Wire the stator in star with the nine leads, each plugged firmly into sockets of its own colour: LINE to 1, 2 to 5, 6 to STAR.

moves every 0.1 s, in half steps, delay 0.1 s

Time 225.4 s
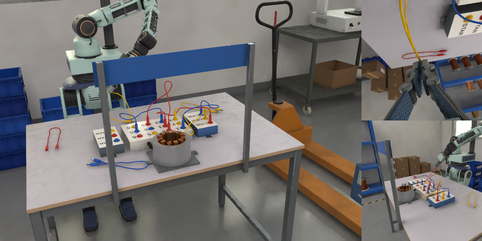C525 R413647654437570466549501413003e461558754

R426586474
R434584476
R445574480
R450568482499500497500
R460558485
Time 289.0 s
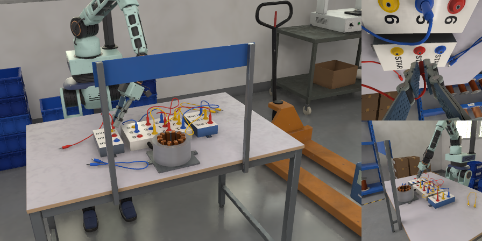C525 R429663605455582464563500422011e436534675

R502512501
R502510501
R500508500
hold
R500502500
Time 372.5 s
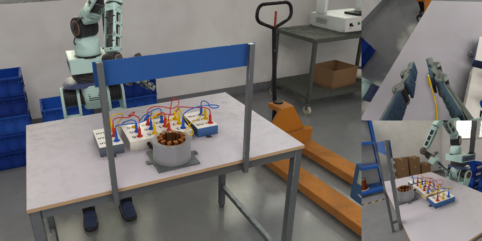C525 R460650666545562564582501443030e429535667

R501600498e523580462
R500592500e517572468
R498570499
R498544499
R500518500
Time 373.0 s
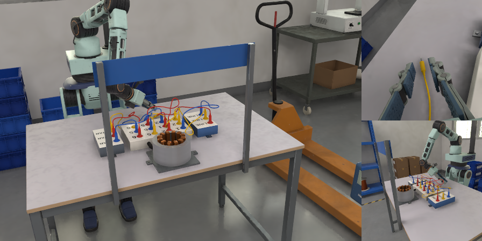C525 R460673665545561565582500443030e433552659

hold
R500500500
hold
R502502501500500500494
R505506507
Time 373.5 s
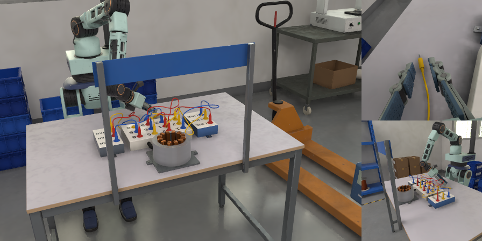C525 R461675666545562564582500442028e433552659

R508512515
R513522527
R517528532
R514526525
R506522514
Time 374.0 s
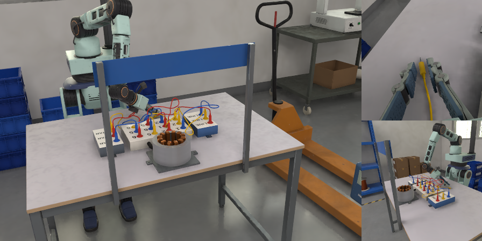C525 R464680671545562564582500442024e435555660

R502516505
R502512501
hold
hold
R500500500500500500476
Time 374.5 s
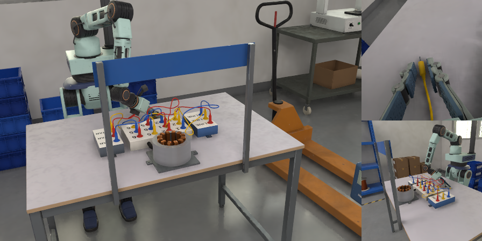C525 R464683673545562564582500442024e436558659

hold
hold
hold
hold
hold
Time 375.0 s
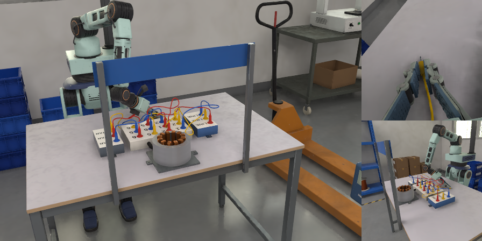C525 R464683673545562564582500442011e436558659

hold
R500506500
R500510500
R500512500
hold
hold
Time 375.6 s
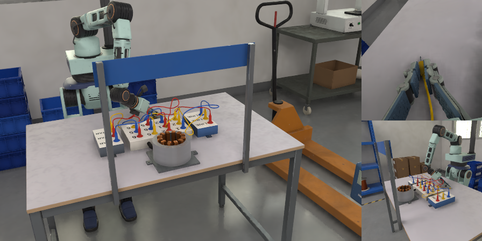C525 R464683673546561565582500442011e436559659

R500502500
R498488499
R496464495493498505500e507458524
R494442490486496509500e510428544
R490430481478494515500e509404564
R485424474470492522500e506392585
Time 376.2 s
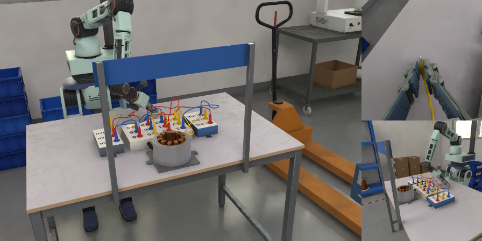C525 R463674671542568560583499444011e437543668

R480422469462492528500e502392601
R478424465457490529500e497398614
R477432463457490529500e496418614
R479442459454490530500
R482456458453488529500
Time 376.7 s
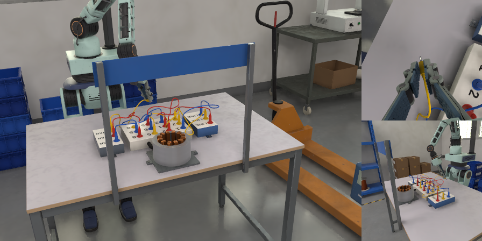C525 R458654661518593531587500450011e436519697

R483468457454488527500
R482476454452490526500
R484480453453490525500
R483484455451488524500
R483486452451488524500
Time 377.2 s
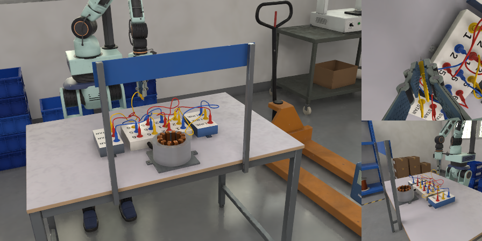C525 R453646650494599488591501459011e440516721

R483488452452490522500
R483496452454490518500
R484508453459490517500
R486516458468492512500
R489518469478494507500
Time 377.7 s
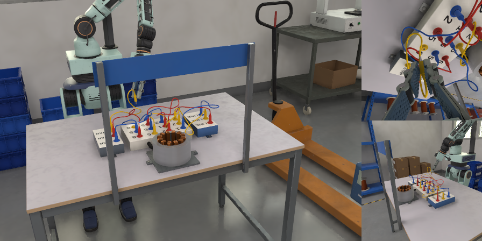C525 R449644638481586452594502466011e449528738

R493514483489496503500
R495508493495498502500
hold
hold
hold
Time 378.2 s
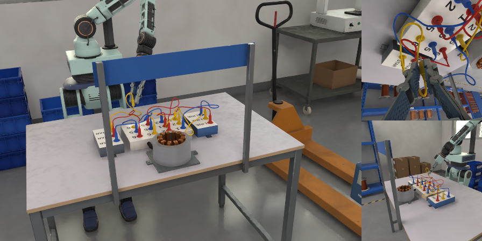C525 R447648634480579442595501469011e454536741

hold
R510500494
R518502487501500498500
R525508484
R527516480499500497500
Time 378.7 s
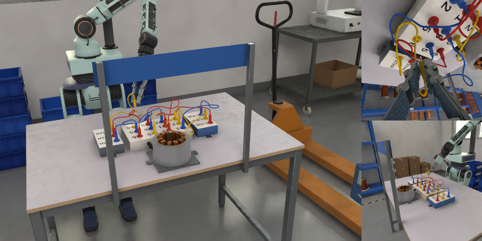C525 R451648631481579442595501469011e455537739

R519530485
R507540490
R503536495
R499526497
R500514500
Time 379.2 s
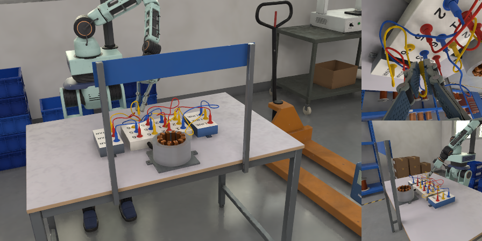C525 R453657629481579442595500469011e459543735

hold
hold
hold
R496508495
R490516493
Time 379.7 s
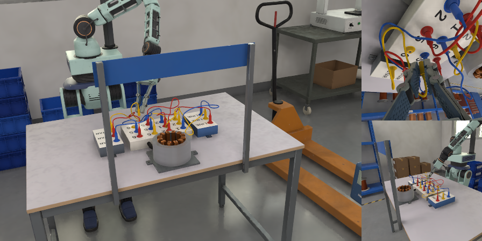C525 R453658629481579442595500469011e460544734

R488524489
R488526489
R482522495502500501500
R481516501
R480508507
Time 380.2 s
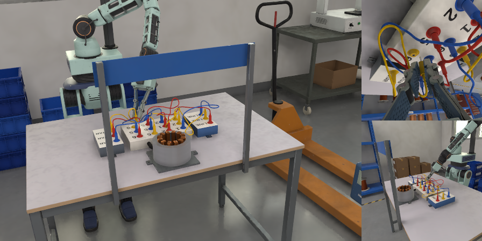C525 R449664627481580443595500469011e461546729

R485502508
R491498504
hold
R500504500
R500508500
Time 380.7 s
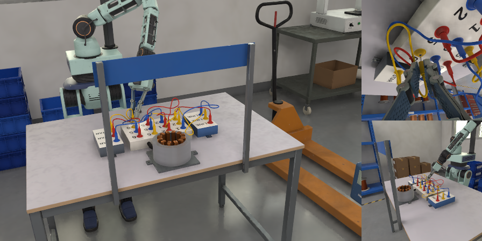C525 R447664628481580443595501469011e461545728

R500510500
R500508500
hold
hold
R499502502
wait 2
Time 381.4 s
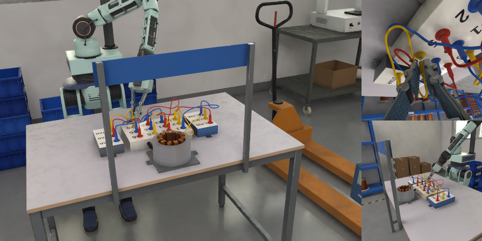C525 R447666628481579442595500469011e461546728

R499508502
R499516502
R500522500
R499524502
R501524503
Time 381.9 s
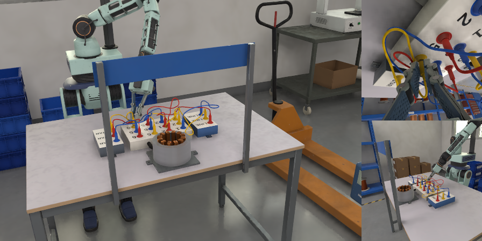C525 R447669628481579442595500469011e462549728

R501524503
R501518503
R499514502
R499504502
R500496500
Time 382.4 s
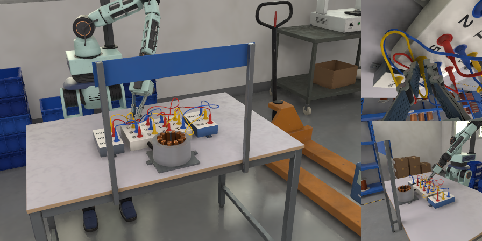C525 R447669628481579441595500469011e463549728

R500494500
hold
hold
R500496500
R500500500497500501510
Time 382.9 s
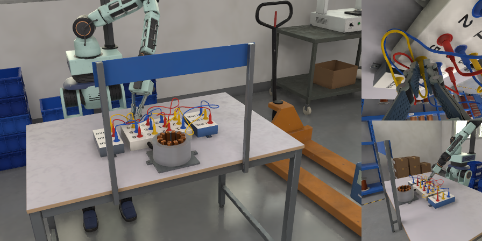C525 R447669628481580443595500469011e462548726

R500500500497500501509
R501502503500500500500
hold
R500500500500500500504
R502494505
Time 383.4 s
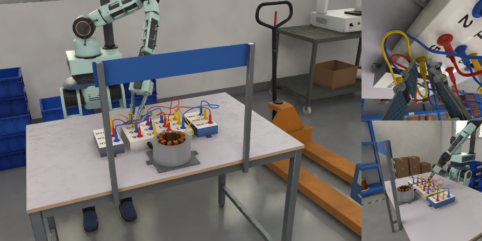C525 R447669628481580442595500469020e462548727

R503486511
R507470520
R509454530
R513438539
R516426543
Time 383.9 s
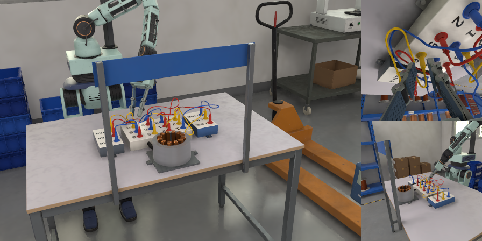C525 R449659635481580442595500469024e458542738

R517418541502496501500
R519414533504492500500
R522410519507484499500
R527410505510474499540
R531422494514466499540
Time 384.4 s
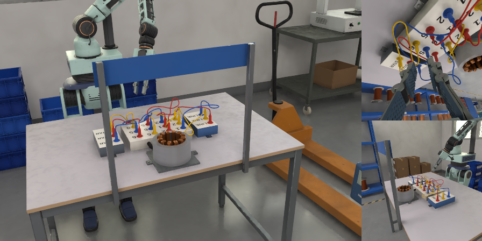C525 R455635642490583445598500482026e442523747

R534436487517460498540
R536454483519458499540
R538466484520456501540e441446416
R540474485519456503540e453464423
R537476486517460502540e464478431
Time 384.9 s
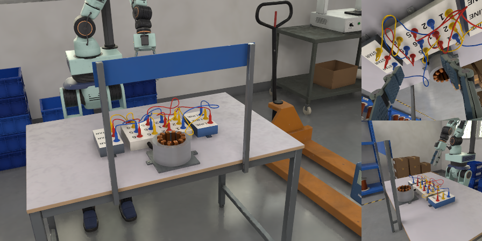C525 R465622638508591460598501522092e424505726

R526482489512470502540
R517488493509480500532
R510496499504490500500
hold
hold
